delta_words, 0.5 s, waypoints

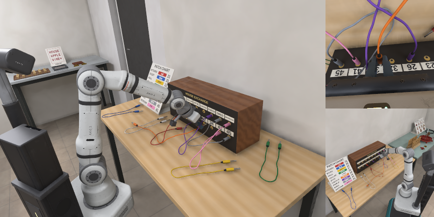R 127 576 967, 48 82 31, -53 -1 85, 13. Base. Camera 682, -5 43 90, 99 11 0

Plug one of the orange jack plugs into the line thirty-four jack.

R right 13 down 23 near 17 close 13 B500500500
